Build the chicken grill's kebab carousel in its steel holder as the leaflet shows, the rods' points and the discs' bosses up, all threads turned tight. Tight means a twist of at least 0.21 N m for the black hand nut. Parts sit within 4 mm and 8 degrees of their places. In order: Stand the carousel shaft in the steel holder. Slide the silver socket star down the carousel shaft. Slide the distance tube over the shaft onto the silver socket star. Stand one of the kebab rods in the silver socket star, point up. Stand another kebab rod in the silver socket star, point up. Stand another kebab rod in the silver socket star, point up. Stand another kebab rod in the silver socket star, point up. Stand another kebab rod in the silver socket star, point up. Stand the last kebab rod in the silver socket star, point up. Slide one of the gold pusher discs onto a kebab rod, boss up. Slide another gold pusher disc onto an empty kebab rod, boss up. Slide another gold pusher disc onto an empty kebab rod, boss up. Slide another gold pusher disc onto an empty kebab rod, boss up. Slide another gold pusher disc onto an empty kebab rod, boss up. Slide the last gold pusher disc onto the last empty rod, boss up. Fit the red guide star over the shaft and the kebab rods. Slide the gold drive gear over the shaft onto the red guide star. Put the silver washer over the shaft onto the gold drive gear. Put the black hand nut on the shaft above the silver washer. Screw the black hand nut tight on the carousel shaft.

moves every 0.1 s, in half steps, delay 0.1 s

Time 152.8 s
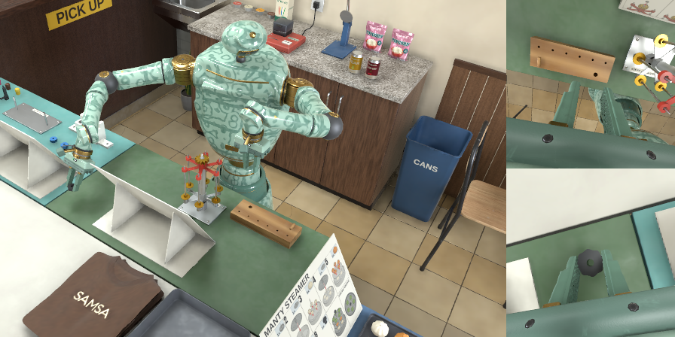C540 R355816594472587459417500556029e372759687 L516770575502600499416502555028e582737596

R596448513499462498500e492474523
R598450515500462500500e495478518
R600452514502460499500
R600454514501462498500
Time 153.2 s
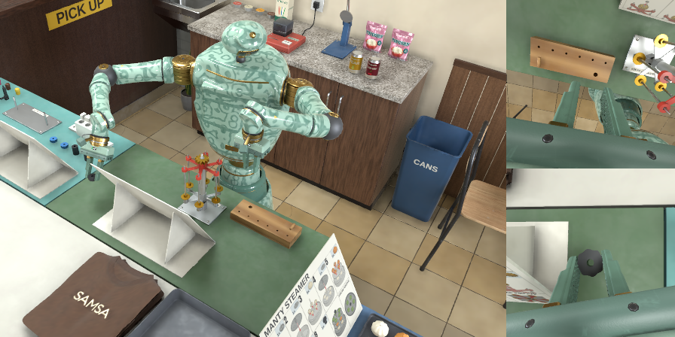C540 R376805596484586452405499531029e371754693 L516770575502600499416502555028e582737596

R602456511501462498500
R603456511501462498500
R603458511501462498500
R603456509499462498500
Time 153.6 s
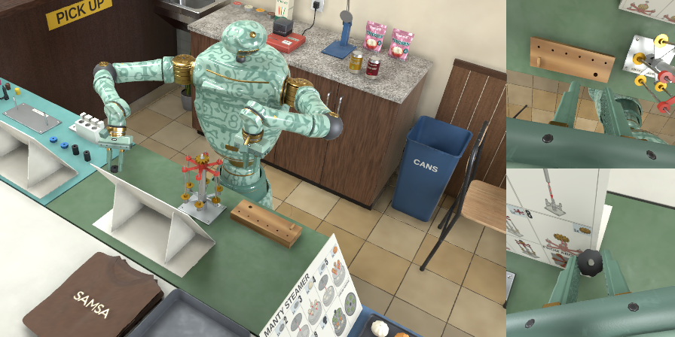C540 R397796599498587450400500505029e371752693 L516770575502600499416502555028e582737596

R603458509500460500500
R604458506500460500500e508482464
R604458506501462498500e511478459
R602458505501462498500e515478454
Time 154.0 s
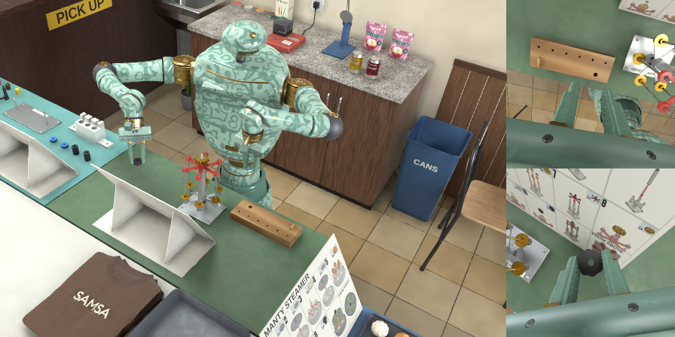C540 R418787600511587451403499477029e372749687 L516770575502600499416502555028e582737596

R601458503499462498500
R601456501500462500500
R602456501500462500500
R601456497499462498500
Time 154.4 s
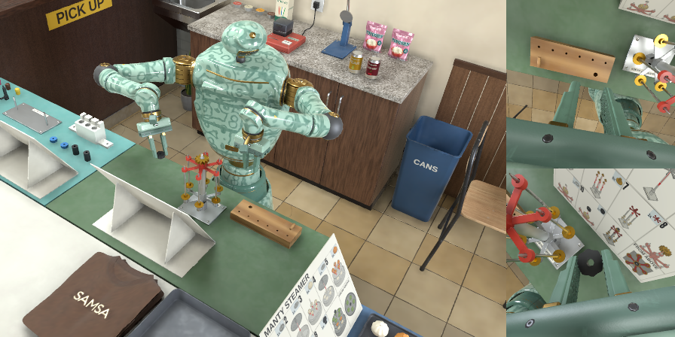C540 R440778600524587457413499451029e376744676 L516770575502600499416502555028e582737596

R599458496499464498500
R598456492499464498500
R597454490499462498500
R595452484499462498500
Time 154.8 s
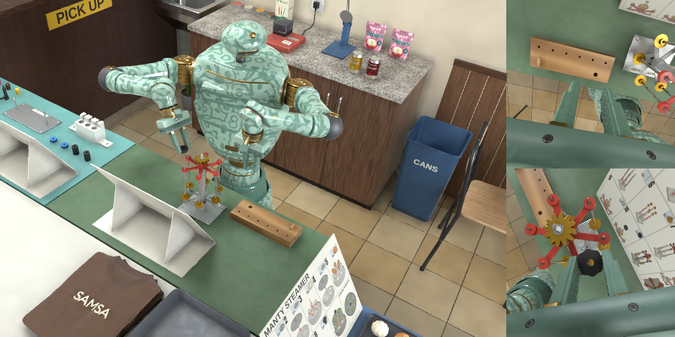C540 R461769599535587465429500429029e384740662 L516770575502600499416502555028e582737596

R587454483500466500500
R555470490500480500500
R520488498499492498500
hold
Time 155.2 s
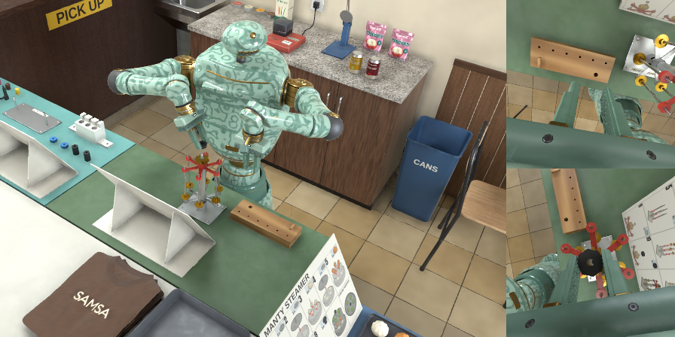C540 R476762596541587473445500417029e396735650 L517770575502600499416502555028e582737596

hold
hold
hold
R502516499499500502500
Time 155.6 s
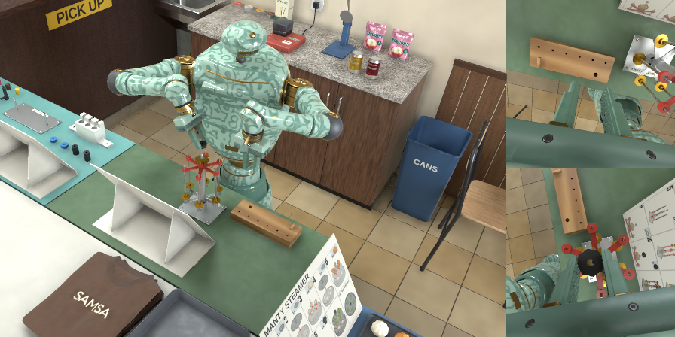C540 R475762596542587473445500417029e396735651 L517770575502600499416502555028e582737596

R502532499497500503500
R502540499497500503500
R500538500
R501530502
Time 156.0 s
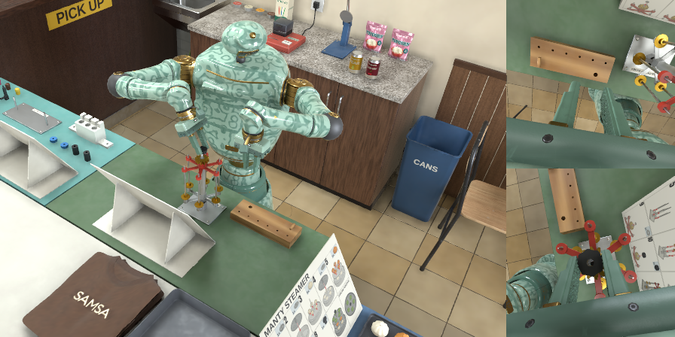C540 R476769595540587472445498417029e395738650 L516770575502600499416502555028e582737596

R499524502
R498526501501500502500
hold
hold
